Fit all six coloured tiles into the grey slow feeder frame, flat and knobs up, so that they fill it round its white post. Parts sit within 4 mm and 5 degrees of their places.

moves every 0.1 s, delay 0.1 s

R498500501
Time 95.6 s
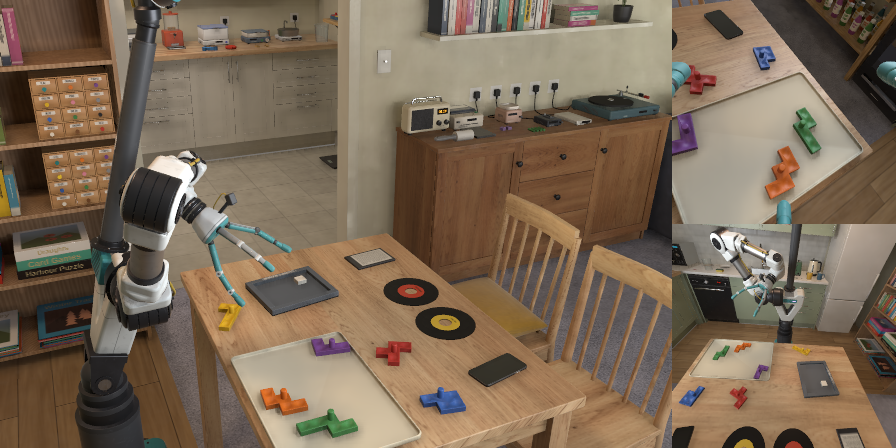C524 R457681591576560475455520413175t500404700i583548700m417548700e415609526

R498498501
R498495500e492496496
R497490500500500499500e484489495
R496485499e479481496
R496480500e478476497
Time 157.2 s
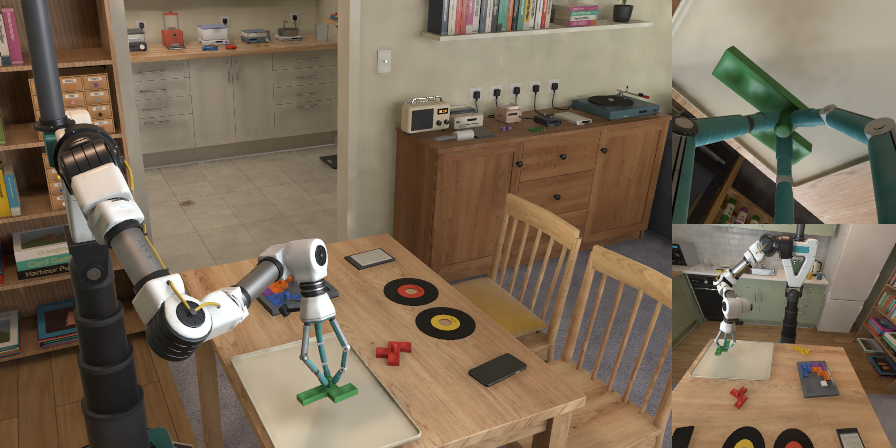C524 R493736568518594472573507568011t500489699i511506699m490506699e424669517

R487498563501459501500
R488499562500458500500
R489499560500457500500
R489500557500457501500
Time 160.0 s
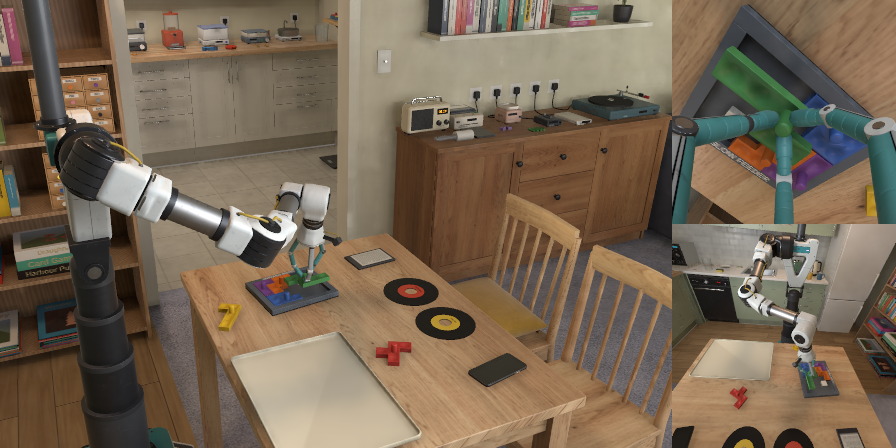C524 R474741699487596525424506435011t500488699i511506699m490506699e453662594

hold
hold
R498501500500500499500
R497503499499500497500
R497505499499500496500
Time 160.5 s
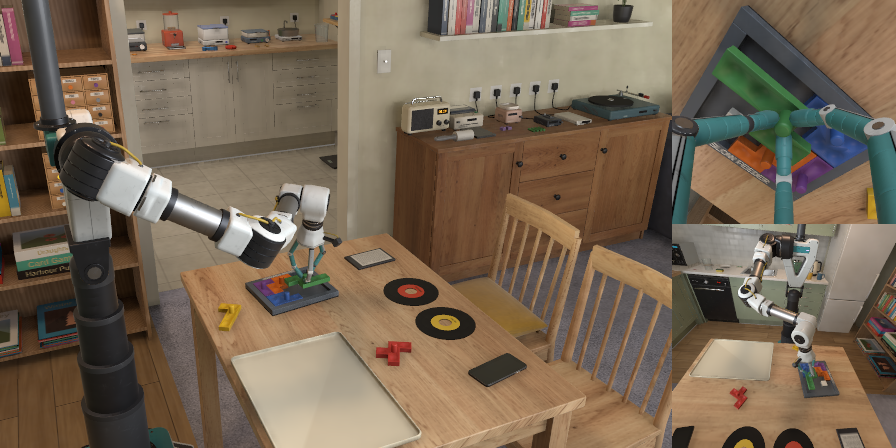C524 R475742699488596525424507436011t500488699i510506699m490506699e453662594

R497505499i485489494
R499505500
R499506500
R499506501
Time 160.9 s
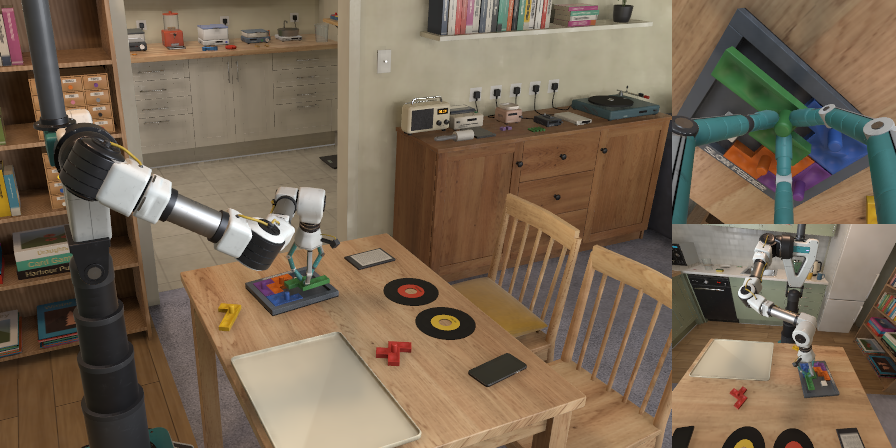C524 R474744698490596525424509436011t500488699i511506699m490506699e452663593

R499506501
R499505501
R499506500
R499506500
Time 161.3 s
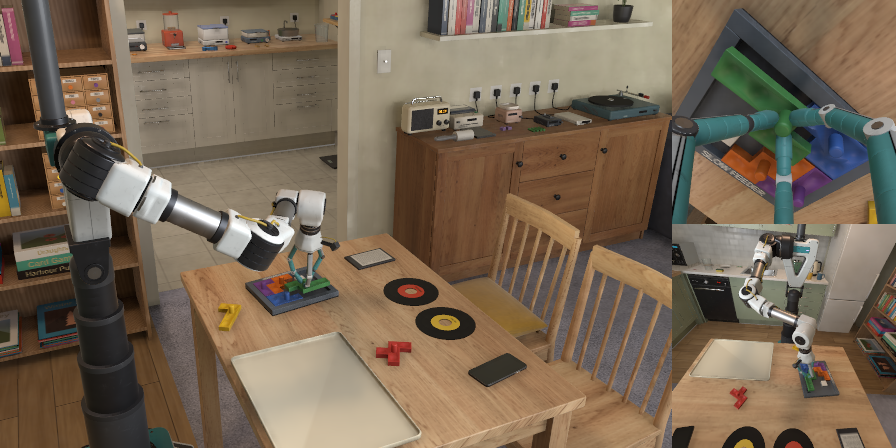C524 R474746698490596525424509435011t500488699i511506699m490506699e452664594

R499506500
R498506500
R498506500
R499506500
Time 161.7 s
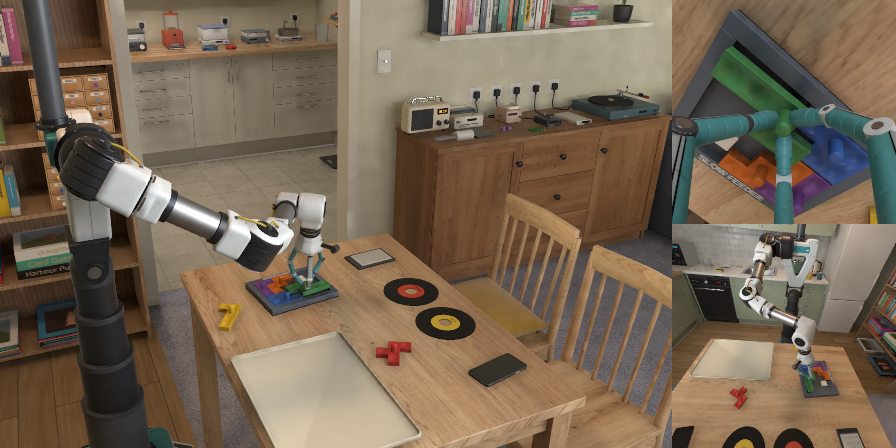C524 R474748698490596525424509436011t500488699i511506699m490506699e451665594

R499506499
R499506499
R499506499
R500506499
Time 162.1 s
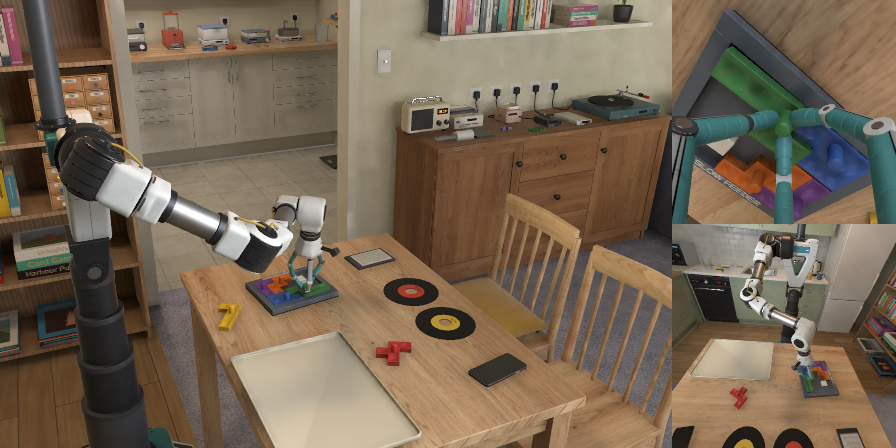C524 R474750698490596525424509436011t500488699i511506699m490506699e450665594

R500506499
R499505500
hold
hold
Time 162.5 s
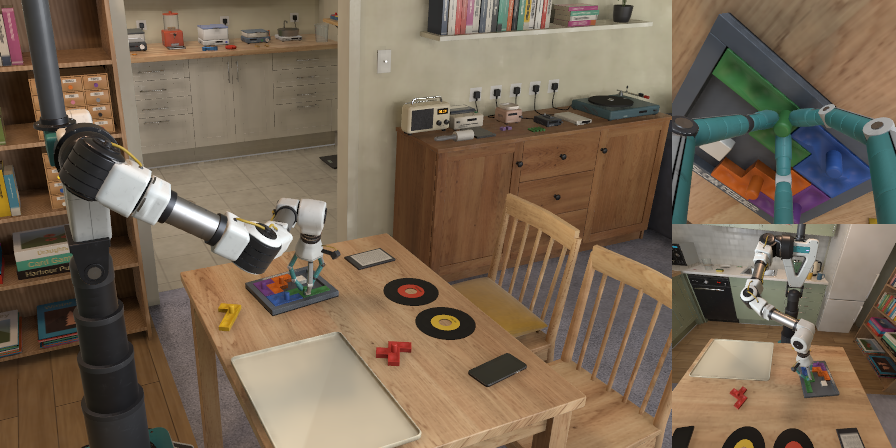C524 R475752698490596525424509435011t500488699i510506699m490505699e450666595

R499501500t500510496i489492495m512492495
R499499500t500503499i496497499m504497499
R499497500t500499500i501500500m499500500
R499493500t500499500i501501500m499501500
R499485500t500499500i502501500m499501500
R500477499500501500500t500498500i502501500m498501500
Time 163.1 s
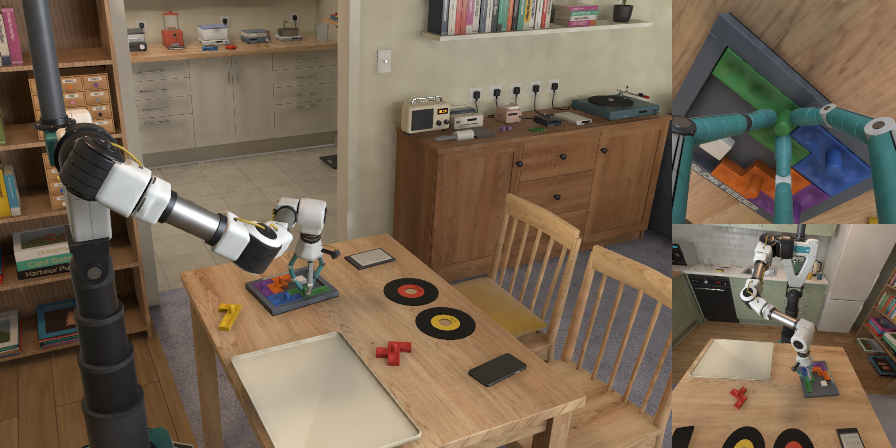C524 R475751697490596525424509435015t500486699i512507699m488506699e450666594

R504469494500502500500t500495500i505503500m495503500
R510465487500504500500t500495500
R520466475501506500500
R529471463502509500500
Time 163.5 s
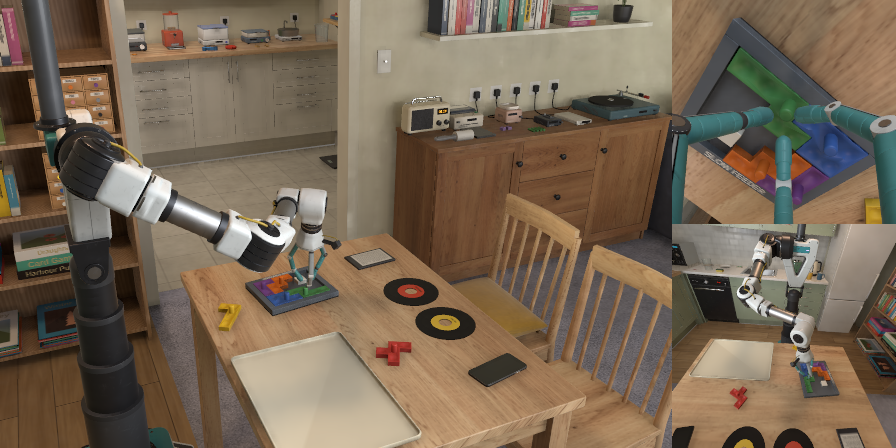C524 R476742696491596525423509437024t500481699i516509699m484509699e453663591

R537481452502511499500t500499500m499501500
R542489447502512499500
R545495444502513499500
R545498444502514498500
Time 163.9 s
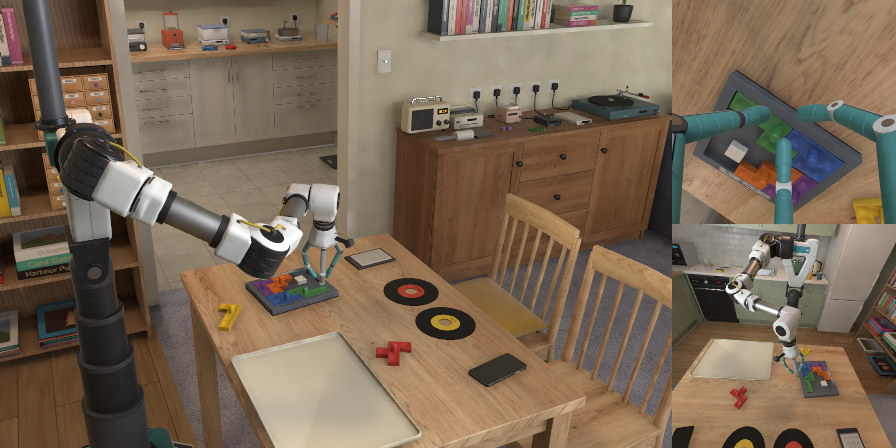C524 R489734681496596528416512448027t500480699i517510699m482510699e456660576

R546499443503514498500
R545500443502514498500
R545500443502514497500
R545500444502515497500
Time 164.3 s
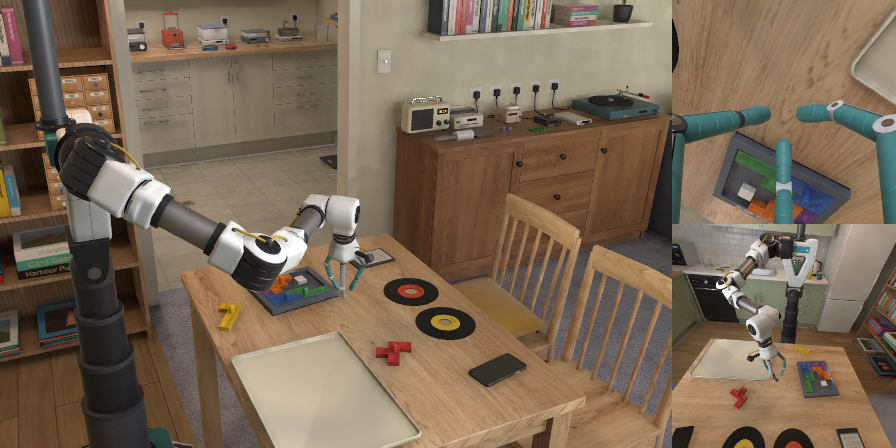C524 R506733661502595531408514463028t500480699i517510699m482510699e456658560

R544500445502514497500
R543501446501513497500
R540502451501511497500
R535504457500509498500
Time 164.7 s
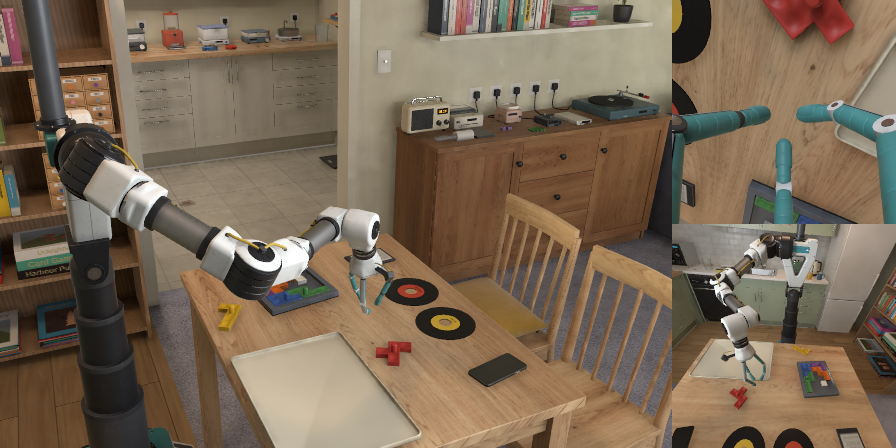C524 R522733641511594533404518479028t500480699i517510699m482510699e454656549

R528507465500507498500
R522509472500505498500
R514511481
R508511489500502499500
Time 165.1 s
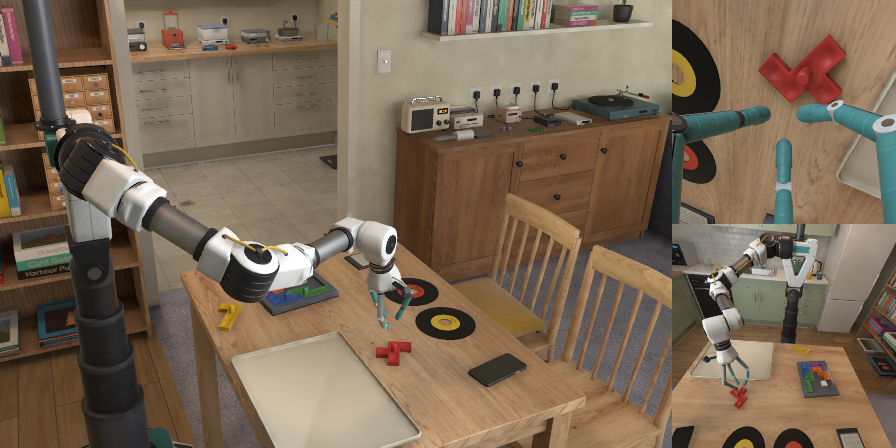C524 R534736627516594532403520489028t500480699i517510699m482510699e453655545

R502508496
hold
hold
hold
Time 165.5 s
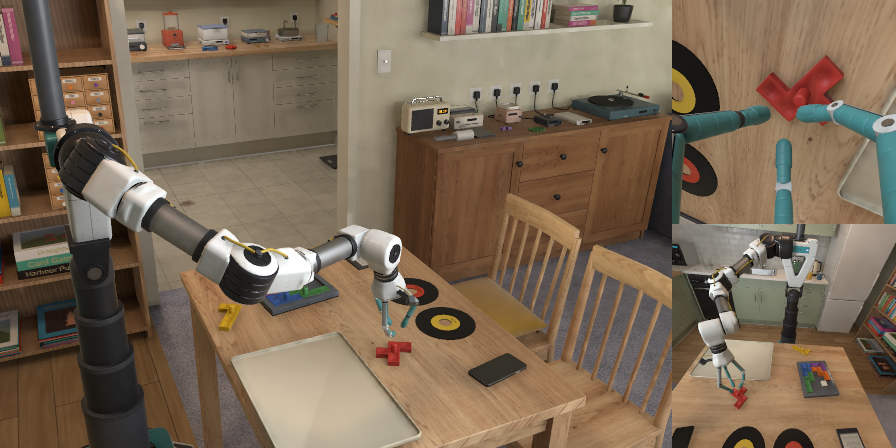C524 R537739625517593532403521490028t500480699i517510699m482510699e452656545

R498510500
R498521500
R498531500
R498533501e498510511
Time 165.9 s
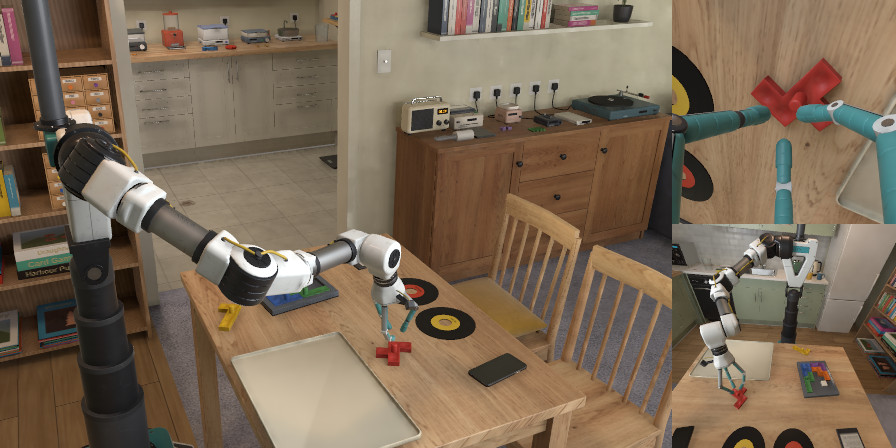C524 R536743624517593532403521490028t500480699i517510699m482510699e452657546

R498530501
R498522500
R499511500
hold
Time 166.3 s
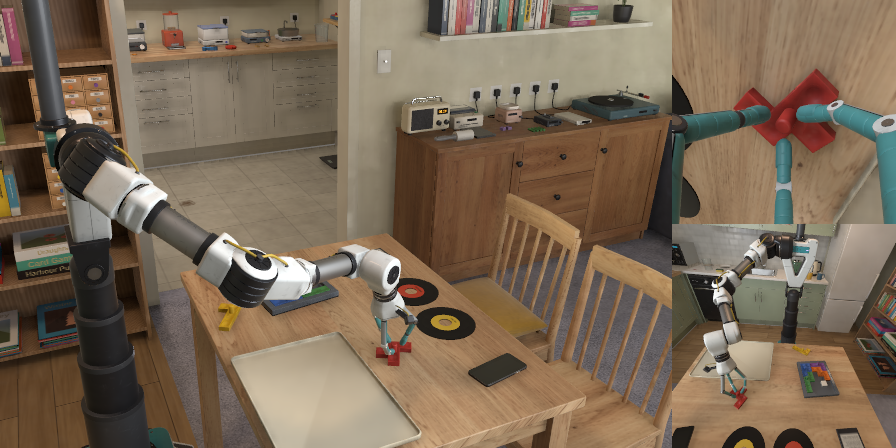C524 R536753624517593532403521490028t500480699i517510699m482510699e452660549

hold
R498500500
hold
Rt500502500i498499500m502499500
Rt500504500i496498500m504498500
Rt500504500m504498500
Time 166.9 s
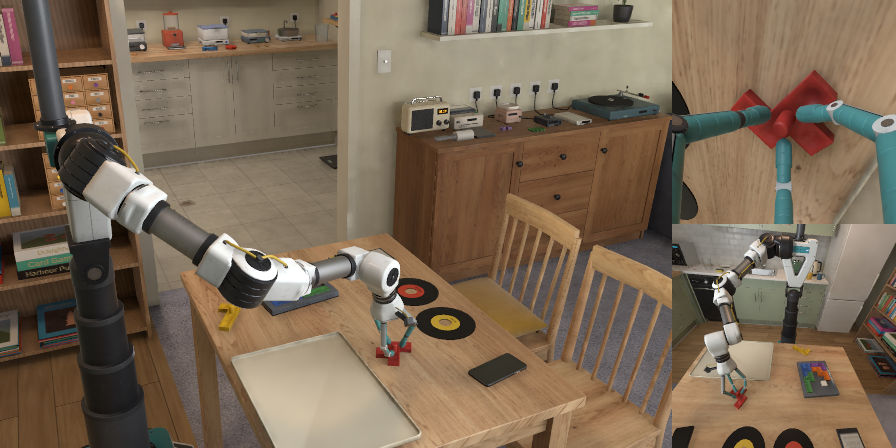C524 R536754624517593532403521490025t500481699i516509699m483510699e451661550

Rt500504500i496498500m504498500
Rt500504500i496498500m504498500
Rt500504500i496498500m504498500
Rt500504500i496498500m504498500
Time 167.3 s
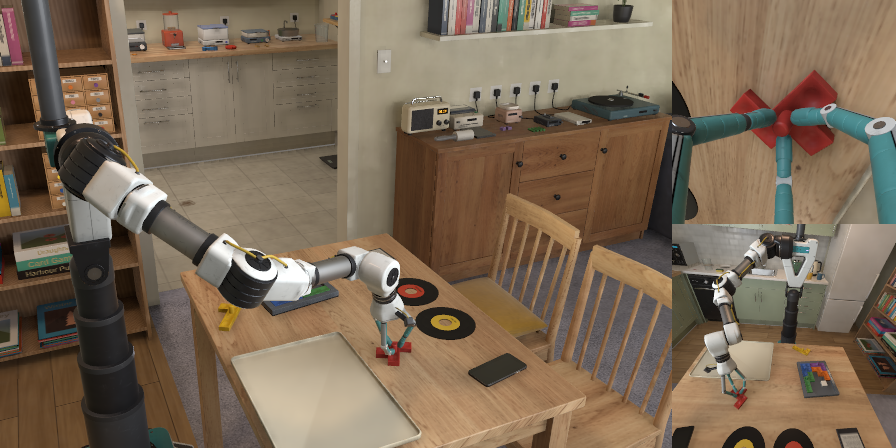C524 R536754624517593532403521490015t500486699i511507700m488507700e451661550

Rt500502499i497498499m504498499
R499500501t500507497i490494496m510494496
Rt500512495i484491493m516490493
Rt500513495i483490492m517490492
R498498501i484491493
R498497500
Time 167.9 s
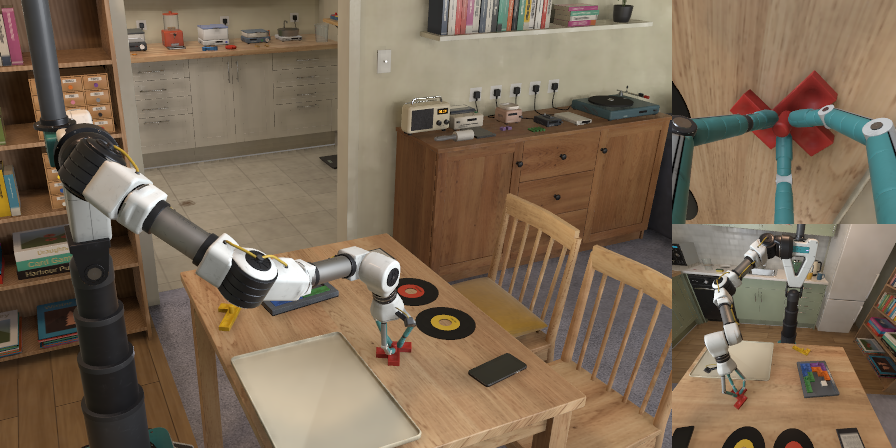C524 R536754624517593531403521490011t500488699i510506699m489506699e451661550

R498494500
R499490500
R499485501
R499482501
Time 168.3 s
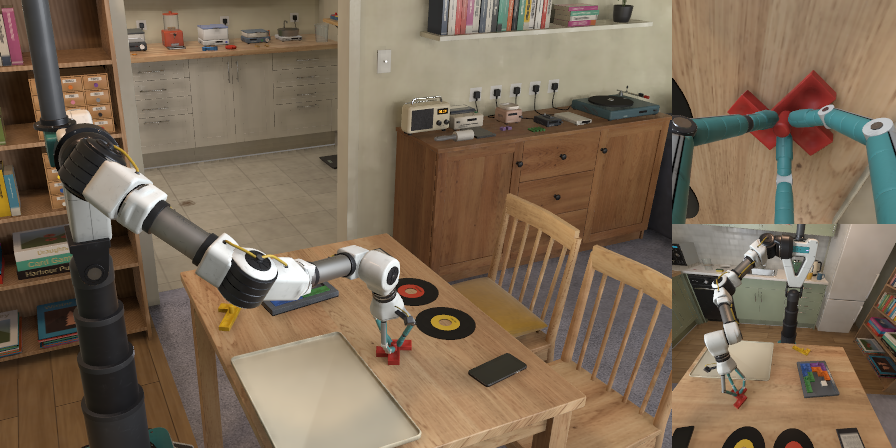C524 R536752624517593531403521490011t500488698i510506699m490507699e451660549

R498480500
R498481500
R498483500
R499487501
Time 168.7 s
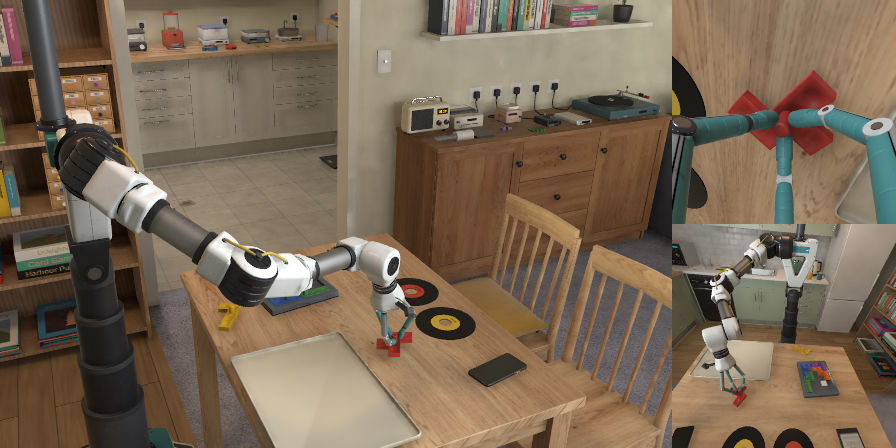C524 R536746624517593531403521490011t500488698i510506699m490507699e452658547

R499492501
R499496500
hold
hold
